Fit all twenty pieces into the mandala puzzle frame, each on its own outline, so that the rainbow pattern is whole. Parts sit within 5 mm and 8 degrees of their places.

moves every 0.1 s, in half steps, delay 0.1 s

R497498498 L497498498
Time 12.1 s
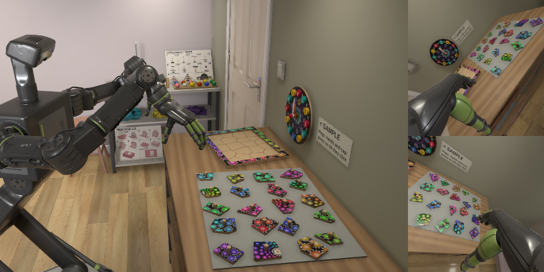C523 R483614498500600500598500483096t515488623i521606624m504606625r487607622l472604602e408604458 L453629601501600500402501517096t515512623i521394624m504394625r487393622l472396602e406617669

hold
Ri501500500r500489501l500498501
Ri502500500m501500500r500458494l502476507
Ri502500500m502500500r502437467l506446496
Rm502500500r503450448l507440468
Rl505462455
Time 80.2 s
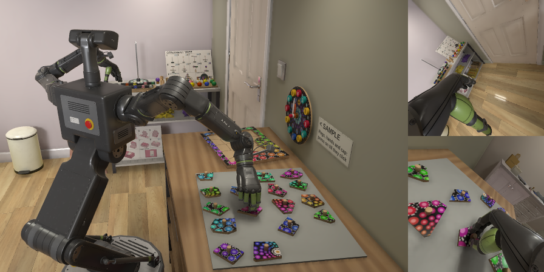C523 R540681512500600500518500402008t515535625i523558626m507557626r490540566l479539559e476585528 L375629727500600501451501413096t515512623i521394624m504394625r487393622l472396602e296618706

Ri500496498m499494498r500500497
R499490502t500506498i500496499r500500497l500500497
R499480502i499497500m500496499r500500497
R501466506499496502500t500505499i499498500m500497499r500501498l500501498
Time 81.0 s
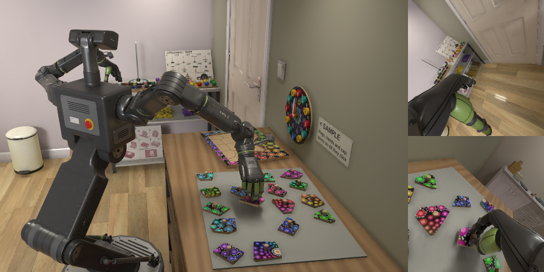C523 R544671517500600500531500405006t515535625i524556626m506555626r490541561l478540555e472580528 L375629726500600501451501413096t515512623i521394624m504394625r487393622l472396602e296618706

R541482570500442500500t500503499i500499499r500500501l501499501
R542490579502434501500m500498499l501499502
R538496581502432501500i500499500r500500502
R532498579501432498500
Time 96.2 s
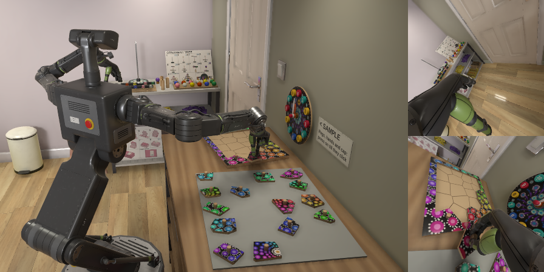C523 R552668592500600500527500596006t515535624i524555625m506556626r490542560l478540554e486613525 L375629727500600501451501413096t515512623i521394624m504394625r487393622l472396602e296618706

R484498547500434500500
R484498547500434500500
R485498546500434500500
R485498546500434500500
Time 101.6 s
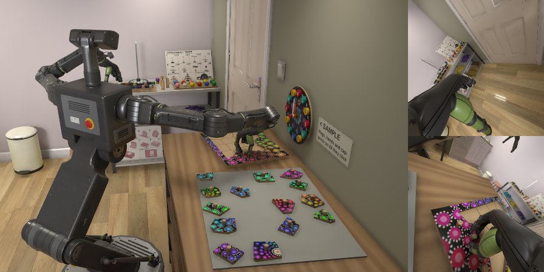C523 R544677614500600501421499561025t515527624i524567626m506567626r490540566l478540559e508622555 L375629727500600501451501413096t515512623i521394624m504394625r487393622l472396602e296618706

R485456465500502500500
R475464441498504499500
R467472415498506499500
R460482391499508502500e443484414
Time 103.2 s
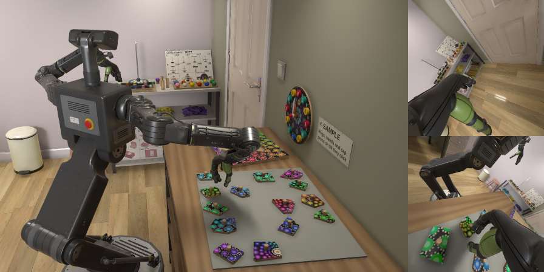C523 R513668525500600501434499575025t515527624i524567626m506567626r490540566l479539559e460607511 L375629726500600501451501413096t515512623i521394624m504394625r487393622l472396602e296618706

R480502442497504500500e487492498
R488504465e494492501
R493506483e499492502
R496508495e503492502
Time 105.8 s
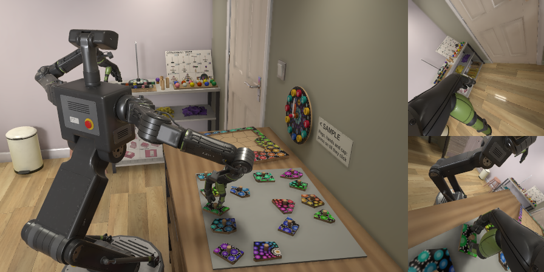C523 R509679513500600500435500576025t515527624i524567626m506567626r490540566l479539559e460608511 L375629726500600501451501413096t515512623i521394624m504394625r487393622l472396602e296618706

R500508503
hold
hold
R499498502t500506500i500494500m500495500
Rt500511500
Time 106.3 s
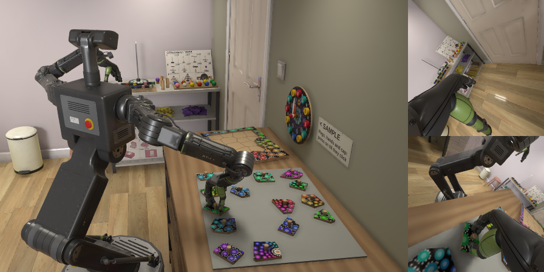C523 R509681513500600500435500576023t515528624i524566626m506565626r490540566l479539559e460610511 L375629726500600501451501413096t515512623i521394624m504394625r487393622l472396602e296618706

Rt500505500i500494500m500494500
Rt500505500i500494500m500494500
Rt500501499i500498499m500499499
Rt500507498i499497498m500498498r500500498l500500499
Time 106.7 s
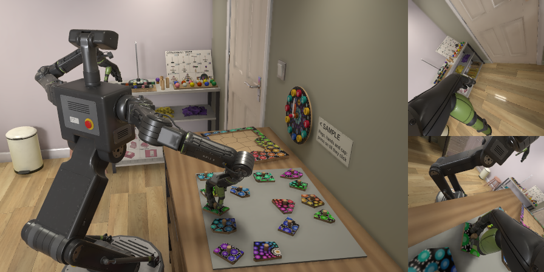C523 R509681513500600500435500576009t515535624i524558626m506559626r490540566l479539559e460610511 L375629726500600501451501413096t515512623i521394624m504394625r487393622l472396602e296618706

R500496503i499497499m500498499r500500497l500500497
R500486503
R499474504m500497499r500500497l501500498
R502460514500502500500r500500497l501501498
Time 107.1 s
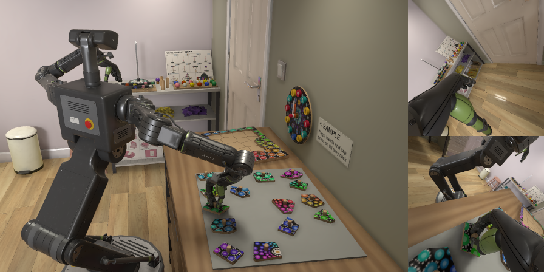C523 R509678513500600500435500576007t515537624i523558625m506559625r490540563l479539556e460609511 L375629726500600501451501413096t515512623i521394624m504394625r487393622l472396602e296618706

R508452527500504500500t501504499l500501498
R513456551500506500500r500501498e499474504
R520466573500510500500e505476506
R531478598500514500500e511484508
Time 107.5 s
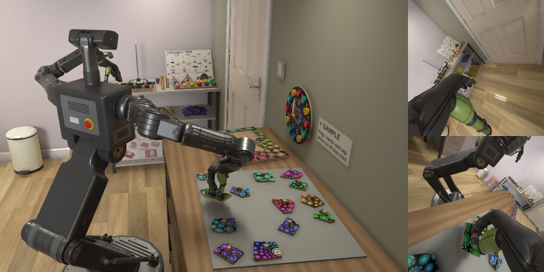C523 R512670523500600500439500579007t515536624i523558625m506559625r490541560l478540554e460603512 L375629726500600501451501413096t515512623i521394624m504394625r487393622l472396602e296618706

R537486617500516500500e520492509
R539494625500516500500e531498512
R538498627501516498500e538500515
R539498628501518498500e543502518
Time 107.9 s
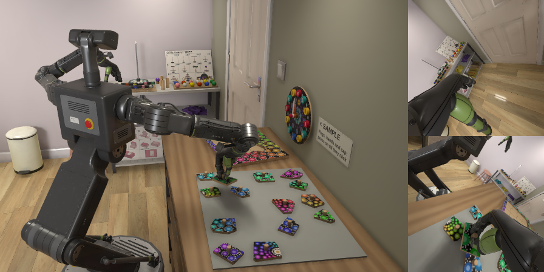C523 R519668549500600500449500586007t515536624i523557625m506559625r490541560l478540554e466602515 L375629726500600501451501413096t515512623i521394624m504394625r487393622l472396602e296618706

R539498625501518498500e548504522
R539498625501516498500e552504527
R538498627501516498500
R538500627500518500500
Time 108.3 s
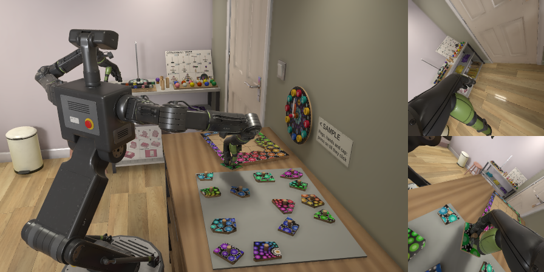C523 R526668572500600500458500591007t515536624i523557625m506559625r490541560l478540554e474603519 L375629727500600501451501413096t515512623i521394624m504394625r487393622l472396602e296618706

R538500627500518500500
R539498625501516498500
R539498625501516498500
R540498624501518498500
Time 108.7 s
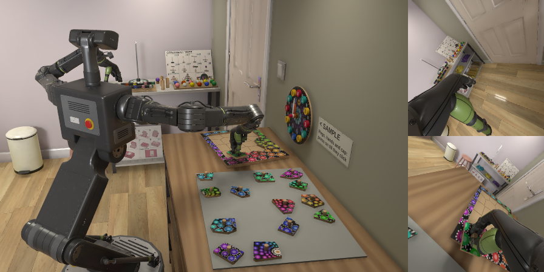C523 R535668602499600500471500596007t515536624i523557625m506559625r490541560l478540554e492608531 L375629727500600501451501413096t515512623i521394624m504394625r487393622l472396602e296618706

R539500625500518497500
R537500624500518497500
R537498624501516498500
R540498624501516498500
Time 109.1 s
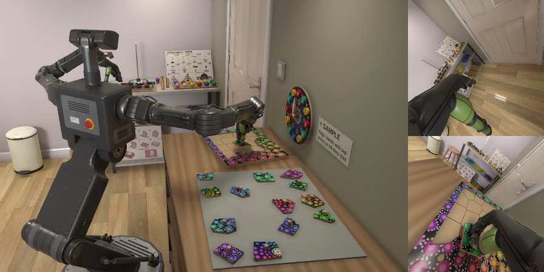C523 R543668629499600500484500599007t515536624i523557625m506559625r490541560l478540554e505618547 L375629727500600501451501413096t515512623i521394624m504394625r487393622l472396602e296618706

R540498624500518497500
R537498624500518497500
R536498623500516497500e527532617
R535498617500516497500
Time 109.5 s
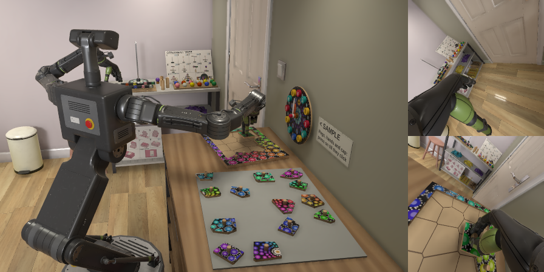C523 R550669653499600500495500600007t515536624i523557625m506559625r490541560l478540554e512628565 L375629727500600501451501413096t515512623i521394624m504394625r487393622l472396602e296618706

R534498607500516497500
R528504588500512497500
R522506569500510497500t499504499r500501499l500500499
R515514545500508497500
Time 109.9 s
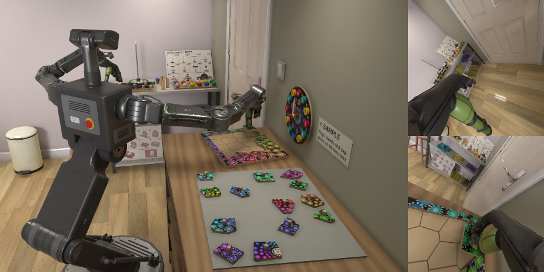C523 R557670677499600500506500600007t515536624i523557625m506559625r490541560l478541554e513631594 L375629727500600501451501413096t515512623i521394624m504394625r487393622l472396602e296618706

R510518527
R505522511
R502522501
R500514497
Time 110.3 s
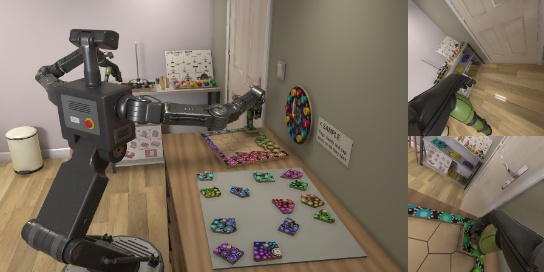C523 R559675680500600499508501600007t514536624i523557625m506559625r490542559l478540554e513633599 L375629727500600501451501413096t515512623i521394624m504394625r487393622l472396602e296618706

R498502499501500498500
hold
hold
R498498496
hold
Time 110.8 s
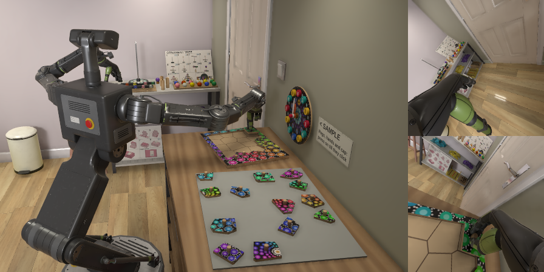C523 R559675681500600500508500600007t514536624i523557625m506559625r490542559l478540554e513633598 L375629727500600501451501413096t515512623i521394624m504394625r487393622l472396602e296618706

hold
hold
hold
Rt501504499i500498499
hold
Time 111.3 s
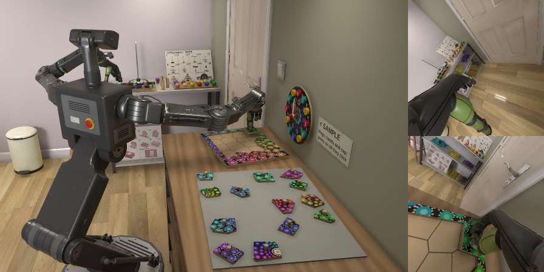C523 R559675680500600500508500600007t514536624i523557625m506559625r490542559l478540554e513633598 L375629727500600501451501413096t515512623i521394624m504394625r487393622l472396602e296618706

hold
hold
hold
R497496498
R496496495
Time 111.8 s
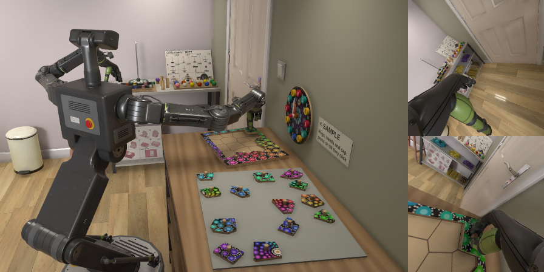C523 R559675680500600500508500600007t515536624i524557625m506559625r490542559l478540554e513633598 L375629727500600501451501413096t515512623i521394624m504394625r487393622l472396602e296618706

hold
hold
R497498500
hold
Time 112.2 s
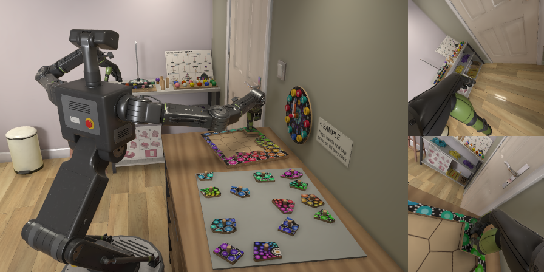C523 R559675680500600500508500600007t515536624i524557625m506559625r490542559l478540554e513633597 L375629727500600501451501413096t515512623i521394624m504394625r487393622l472396602e296618706

hold
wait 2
R497498498500502500500
R496502499
R496506499
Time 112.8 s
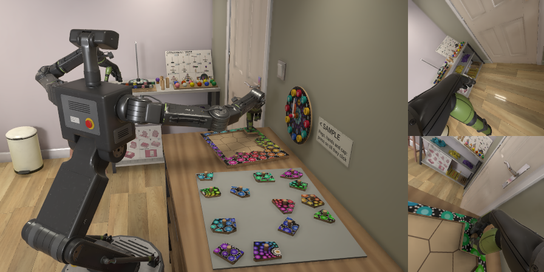C523 R558676680500600500508500600007t515536624i524557625m506559625r490542559l478540554e513633597 L375629727500600501451501413096t515512623i521394624m504394625r487393622l472396602e296618706

R497508498
R498508499
R500508500
R500506503
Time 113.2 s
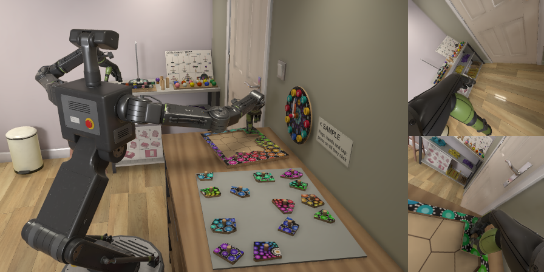C523 R558678680500600500508500600007t515536624i524557625m506559625r490542559l478540554e513634597 L375629727500600501451501413096t515512623i521394624m504394625r487393622l472396602e296618706

R501502506
R501500506
R502500504
hold
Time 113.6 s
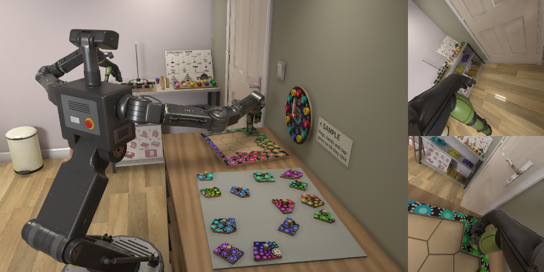C523 R559679681500600500509500600007t515536624i524557625m506559625r490542559l478540554e512635599 L375629727500600501451501413096t515512623i521394624m504394625r487393622l472396602e296618706

R497498500
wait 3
Rt501503500i500499500m500499500
Rt500501500i500501500m500500501
Rt500498500i500502500m500502500
Rt500496500i500505500m500505500
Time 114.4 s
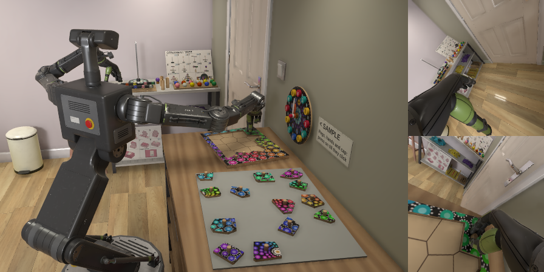C523 R559679681500600500509500600009t515535625i524558625m506559625r490542559l478540554e512635599 L375629727500600501451501413096t515512623i521394624m504394625r487393622l472396602e296618706

Rt500492499i500508500m500509499r500500502l500500501
Rt500492499m500506500r500500503l500500503
Rt500495500i500505501r499501503
R500498497r500500502
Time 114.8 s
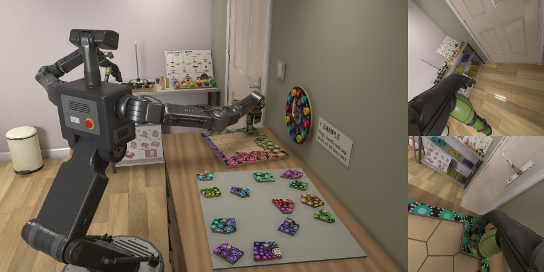C523 R559679682500600500508500600024t515527624i524566625m506566625r490542562l478540556e512635599 L375629727500600501451501413096t515512623i521394624m504394625r487393622l472396602e296618706

R500492497i500501500r500500502l500500502
R498482499t500501500
R500470493500504500500r500500502
R503460482500508500500
